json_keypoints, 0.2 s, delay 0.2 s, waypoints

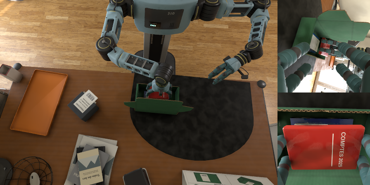R 492 2 109, 0 -1 -100, 1 100 -1, 105, tips 18 -60 132, 19 61 131, -19 61 132, -19 -61 132. L 436 263 189, 53 -76 -38, 22 -30 93, 39, tips 19 28 131, 19 -28 131, -19 -28 131, -19 28 131. Base. Camera 815 -71 980, -34 -4 -94, -6 100 -2
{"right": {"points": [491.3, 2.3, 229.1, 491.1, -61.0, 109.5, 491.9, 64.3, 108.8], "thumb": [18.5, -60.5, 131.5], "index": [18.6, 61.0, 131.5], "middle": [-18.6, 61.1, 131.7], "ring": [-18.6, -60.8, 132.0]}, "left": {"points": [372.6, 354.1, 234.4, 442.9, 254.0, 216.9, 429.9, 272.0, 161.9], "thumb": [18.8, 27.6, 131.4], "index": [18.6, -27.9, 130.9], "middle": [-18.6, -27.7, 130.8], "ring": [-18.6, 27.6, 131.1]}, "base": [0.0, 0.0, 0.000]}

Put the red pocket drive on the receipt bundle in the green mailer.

{"right": {"points": [491.4, 0.2, 229.1, 491.3, -55.6, 109.4, 492.0, 54.9, 108.9], "thumb": [18.5, -47.0, 134.1], "index": [18.6, 38.3, 135.1], "middle": [-18.6, 39.4, 135.4], "ring": [-18.6, -39.5, 135.6]}, "left": {"points": [372.7, 351.6, 235.4, 443.0, 251.7, 216.8, 430.0, 270.3, 162.0], "thumb": [18.7, 27.8, 130.2], "index": [18.6, -27.9, 131.0], "middle": [-18.6, -27.9, 130.6], "ring": [-18.6, 26.9, 130.7]}, "base": [0.1, 12.0, -0.027]}
